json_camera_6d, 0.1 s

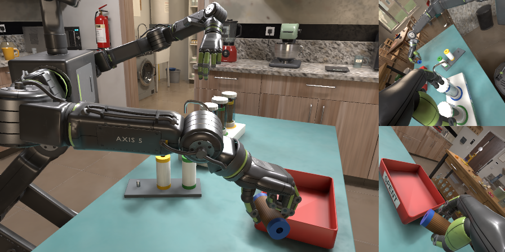R 152 165 535, 18 91 37, 97 -22 9, 30, tips 16 22 124, 24 67 125, 5 66 124, -10 43 56, -22 41 51. L 56 -183 990, -1 94 35, 20 -34 92, 74, tips 16 -3 124, 24 -91 126, 6 -91 125, -10 -40 66, -22 -39 60. Base. Camera 432, 1 -94 -35
{"right": {"position": [0.152, 0.165, 0.535], "rotation": [-0.163, -0.344, 0.925, 0.971, -0.224, 0.088], "gripper": 0.030, "thumb": [0.016, 0.022, 0.124], "index": [0.024, 0.067, 0.125], "middle": [0.005, 0.066, 0.124], "ring": [-0.010, 0.043, 0.056], "little": [-0.022, 0.041, 0.051]}, "left": {"position": [0.056, -0.183, 0.990], "rotation": [-0.979, -0.081, 0.187, 0.204, -0.336, 0.919], "gripper": 0.074, "thumb": [0.016, -0.003, 0.124], "index": [0.024, -0.091, 0.126], "middle": [0.006, -0.091, 0.125], "ring": [-0.010, -0.040, 0.066], "little": [-0.022, -0.039, 0.060]}, "base": [0.000, 0.000, 0.000]}

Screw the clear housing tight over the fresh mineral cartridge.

{"right": {"position": [0.152, 0.165, 0.535], "rotation": [-0.163, -0.344, 0.925, 0.970, -0.225, 0.087], "gripper": 0.015, "thumb": [0.016, 0.037, 0.121], "index": [0.022, 0.060, 0.123], "middle": [0.005, 0.059, 0.121], "ring": [-0.011, 0.043, 0.056], "little": [-0.021, 0.041, 0.051]}, "left": {"position": [0.056, -0.183, 0.990], "rotation": [-0.979, -0.081, 0.188, 0.204, -0.336, 0.919], "gripper": 0.074, "thumb": [0.016, -0.003, 0.124], "index": [0.024, -0.091, 0.126], "middle": [0.006, -0.092, 0.125], "ring": [-0.010, -0.040, 0.066], "little": [-0.021, -0.039, 0.060]}, "base": [-0.005, -0.015, 0.092]}
